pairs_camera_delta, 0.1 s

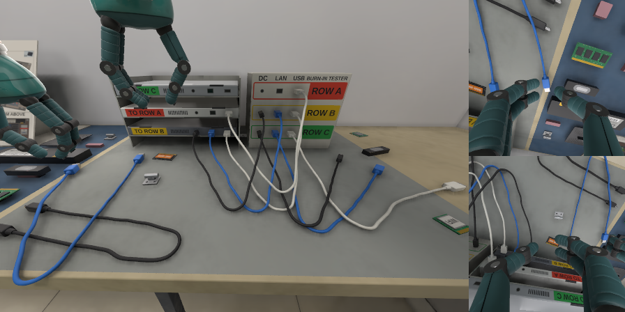R -128 -99 255, -3 84 55, -95 14 -27, 26, tips 0 -22 145, 12 21 147, -12 20 147. L -340 -13 289, 2 83 56, -98 13 -16, 23, tips 0 20 145, 12 -19 147, -12 -19 147. Base. Head 0 29. Camera 189, 0 -88 -48

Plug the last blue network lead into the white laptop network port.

R: position x=-42 y=+19 z=+32 rotation rx=+0.0 ry=-2.5 rz=+0.4 grip=+1 thumb thumb_x=+0 thumb_y=+0 thumb_z=+1 index index_x=+0 index_y=+0 index_z=+0 middle middle_x=+0 middle_y=+1 middle_z=+0 | L: position x=+0 y=+0 z=+0 rotation rx=+0.0 ry=+0.0 rz=-0.1 grip=+1 thumb thumb_x=+0 thumb_y=+1 thumb_z=+0 index index_x=+0 index_y=+0 index_z=+0 middle middle_x=+0 middle_y=+0 middle_z=+0 | base forward=+0 left=+0 turn_left=+0.0
